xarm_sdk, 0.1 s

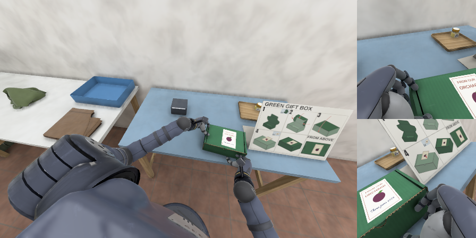R 508 -40 58, 48 60 -64, 79 -62 0, 28, tips 15 17 124, 14 76 125, 7 44 75, -10 41 66, -21 39 60. L 573 148 90, 23 -57 -79, -94 -34 -3, 32, tips 20 -15 124, 16 -80 125, 7 -43 72, -10 -41 64, -22 -39 58. Base. Head 35 48. Camera 112 44 675, 55 38 -74, 57 -82 0
right.set_servo_cartesian([508.0, -40.0, 57.5, 179.8, -50.2, 52.0])
right.set_gripper_position(247)
right.move_thumb(14.7, 16.9, 124.3)
right.move_index(14.5, 75.7, 125.2)
right.move_middle(6.5, 43.9, 74.6)
right.move_ring(-9.7, 40.6, 66.3)
right.move_little(-21.3, 39.0, 59.7)
left.set_servo_cartesian([572.7, 148.5, 90.1, -177.9, -37.6, -71.4])
left.set_gripper_position(279)
left.move_thumb(19.7, -15.1, 123.9)
left.move_index(16.1, -79.9, 125.0)
left.move_middle(6.6, -43.3, 72.3)
left.move_ring(-9.5, -40.8, 64.2)
left.move_little(-21.5, -39.1, 57.9)
base.move(0.0, 0.0, 0.0)
head.move(35.0, 48.1)

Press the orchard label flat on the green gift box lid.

right.set_servo_cartesian([518.7, -36.1, 57.4, 179.9, -50.2, 52.1])
right.set_gripper_position(254)
right.move_index(15.0, 77.2, 125.5)
right.move_ring(-9.8, 40.6, 66.4)
right.move_little(-20.9, 39.0, 59.0)
left.set_servo_cartesian([572.2, 148.2, 81.5, -178.9, -37.1, -70.8])
left.set_gripper_position(312)
left.move_thumb(15.2, -12.4, 124.1)
left.move_index(15.0, -81.8, 125.5)
left.move_middle(6.6, -43.3, 72.4)
left.move_ring(-9.5, -41.0, 63.7)
left.move_little(-21.3, -39.1, 57.9)
base.move(0.1, 0.0, 0.0)
